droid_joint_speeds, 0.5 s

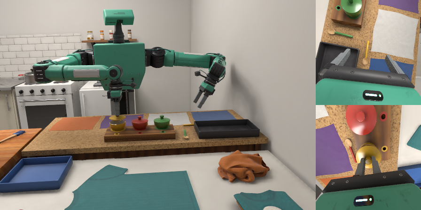R joints 87 24 -90 102 -94 90 -6, 545 -34 123, 1 -1 -100, 99 -10 1, 21. L joints 56 80 -58 105 113 -80 105, 492 407 130, -4 -50 -86, -100 10 -1, 110. Torso joints 658. Base. Camera 1919 -21 503, -96 14 -25, 15 99 -3

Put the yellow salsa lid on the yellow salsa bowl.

[-0.03, 0.00, -0.02, 0.00, -0.03, -0.02, 0.00, 0.86, 0.00, 0.00, 0.00, 0.00, 0.00, 0.00, 0.00, 0.00, 0.000, 0.000, 0.000, 0.000]
